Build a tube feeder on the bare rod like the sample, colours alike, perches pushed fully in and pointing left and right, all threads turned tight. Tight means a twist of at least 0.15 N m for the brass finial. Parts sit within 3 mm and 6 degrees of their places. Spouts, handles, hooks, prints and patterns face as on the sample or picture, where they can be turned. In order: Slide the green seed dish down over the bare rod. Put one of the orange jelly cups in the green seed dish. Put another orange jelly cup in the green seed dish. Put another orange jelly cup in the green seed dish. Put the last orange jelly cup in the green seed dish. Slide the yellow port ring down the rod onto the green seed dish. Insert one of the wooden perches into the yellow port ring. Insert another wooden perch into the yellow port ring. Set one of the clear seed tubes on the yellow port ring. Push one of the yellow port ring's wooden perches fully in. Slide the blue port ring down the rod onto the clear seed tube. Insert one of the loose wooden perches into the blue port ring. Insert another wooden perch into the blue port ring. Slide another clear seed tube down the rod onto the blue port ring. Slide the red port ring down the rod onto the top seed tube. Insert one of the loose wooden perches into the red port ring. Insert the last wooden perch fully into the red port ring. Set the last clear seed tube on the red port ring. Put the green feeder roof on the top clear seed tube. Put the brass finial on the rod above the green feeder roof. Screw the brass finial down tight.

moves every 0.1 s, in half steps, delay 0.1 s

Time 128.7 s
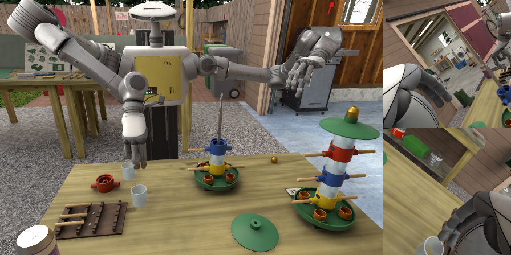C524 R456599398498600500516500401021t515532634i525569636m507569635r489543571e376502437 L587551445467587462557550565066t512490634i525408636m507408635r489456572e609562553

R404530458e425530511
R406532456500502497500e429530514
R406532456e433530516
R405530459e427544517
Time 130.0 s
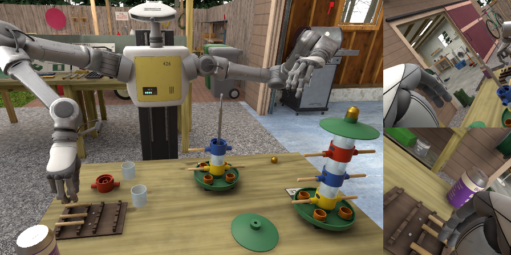C524 R417613380500600500514500401021t515532634i525569636m507569635r489543571e347516446 L587551445467587462557550565066t512490634i525408636m507408635r489456572e609563553

R511532502
R510538503
R504534502i501499500m500499500
R498524501t501503500i501495500m500496500
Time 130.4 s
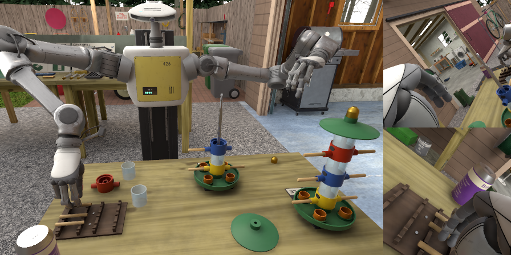C524 R419619380500600500514500401021t515532634i525569636m507569635r489543571e349522443 L587551445467587463557550565066t512490634i525408636m507408635r489456572e609563553

R497514502t501504500i500494500m500495500
R498506501t501504500i500494500m500495500
Rt501504500i500494500m500495500
Ri500494500m500495500
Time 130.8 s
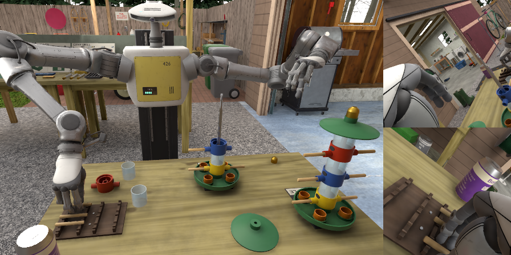C524 R419622380500600500514500401011t516536634i526562636m507564635r489543571e349523442 L587551445467587462557550565066t512490634i525408636m507408635r489456572e609563553

Rt500503501i500494500m500495500
Rt500499500i500498499m500495500
Rt500502499i499497499m500499499
Rt501511496i498494497m500497497r500500498
